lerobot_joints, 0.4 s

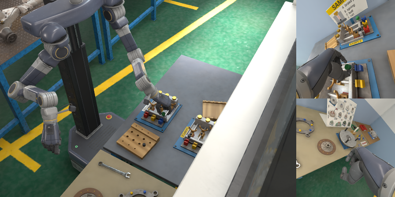R joints 107 53 -78 111 34 -83 39, 355 -520 222, 0 0 -100, 67 -75 0, 10, tips 18 29 106, 18 65 108, 6 43 74, -10 40 66, -21 39 59. L joints -3 31 -42 73 -15 -84 72, 542 55 70, 1 0 -100, -87 -50 0, 14, tips 15 -28 124, 15 -70 125, 6 -43 74, -10 -40 66, -22 -39 59. Torso joints 620. Base. Camera 1179 -912 1358, -43 56 -71, 80 60 -2
{"right_j1.pos": 107.0, "right_j2.pos": 53.2, "right_j3.pos": -77.8, "right_j4.pos": 111.1, "right_j5.pos": 33.8, "right_j6.pos": -83.1, "right_j7.pos": 38.7, "right_grip.pos": 11, "right_thumb_x.pos": 17.6, "right_thumb_y.pos": 29.0, "right_thumb_z.pos": 106.3, "right_index_x.pos": 17.7, "right_index_y.pos": 65.1, "right_index_z.pos": 108.2, "right_middle_x.pos": 6.3, "right_middle_y.pos": 43.2, "right_middle_z.pos": 73.8, "right_ring_x.pos": -9.6, "right_ring_y.pos": 40.3, "right_ring_z.pos": 65.5, "right_little_x.pos": -21.3, "right_little_y.pos": 39.2, "right_little_z.pos": 59.2, "left_j1.pos": -2.6, "left_j2.pos": 30.6, "left_j3.pos": -41.8, "left_j4.pos": 73.0, "left_j5.pos": -15.4, "left_j6.pos": -84.5, "left_j7.pos": 72.3, "left_grip.pos": 14, "left_thumb_x.pos": 15.4, "left_thumb_y.pos": -28.3, "left_thumb_z.pos": 124.2, "left_index_x.pos": 15.5, "left_index_y.pos": -70.4, "left_index_z.pos": 124.9, "left_middle_x.pos": 6.0, "left_middle_y.pos": -43.2, "left_middle_z.pos": 74.3, "left_ring_x.pos": -9.7, "left_ring_y.pos": -40.2, "left_ring_z.pos": 65.8, "left_little_x.pos": -21.6, "left_little_y.pos": -39.4, "left_little_z.pos": 59.2, "t1.pos": 620.2, "forward.pos": 0.0, "left.pos": 0.0, "turn_left.pos": 0.0}

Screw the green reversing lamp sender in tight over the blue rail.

{"right_j1.pos": 107.0, "right_j2.pos": 53.2, "right_j3.pos": -77.8, "right_j4.pos": 111.1, "right_j5.pos": 33.8, "right_j6.pos": -83.0, "right_j7.pos": 38.7, "right_grip.pos": 11, "right_thumb_x.pos": 17.6, "right_thumb_y.pos": 29.1, "right_thumb_z.pos": 106.3, "right_index_x.pos": 17.8, "right_index_y.pos": 65.0, "right_index_z.pos": 108.1, "right_middle_x.pos": 6.2, "right_middle_y.pos": 43.4, "right_middle_z.pos": 73.4, "right_ring_x.pos": -9.6, "right_ring_y.pos": 40.4, "right_ring_z.pos": 65.5, "right_little_x.pos": -20.6, "right_little_y.pos": 38.8, "right_little_z.pos": 59.3, "left_j1.pos": -2.6, "left_j2.pos": 30.6, "left_j3.pos": -41.8, "left_j4.pos": 72.9, "left_j5.pos": -15.3, "left_j6.pos": -84.7, "left_j7.pos": 72.3, "left_grip.pos": 0, "left_thumb_x.pos": 17.3, "left_thumb_y.pos": -48.5, "left_thumb_z.pos": 117.3, "left_index_x.pos": 17.6, "left_index_y.pos": -51.4, "left_index_z.pos": 119.9, "left_middle_x.pos": 6.0, "left_middle_y.pos": -43.2, "left_middle_z.pos": 71.3, "left_ring_x.pos": -9.7, "left_ring_y.pos": -40.2, "left_ring_z.pos": 62.8, "left_little_x.pos": -20.6, "left_little_y.pos": -39.4, "left_little_z.pos": 57.2, "t1.pos": 620.2, "forward.pos": 0.0, "left.pos": -0.1, "turn_left.pos": 0.0}
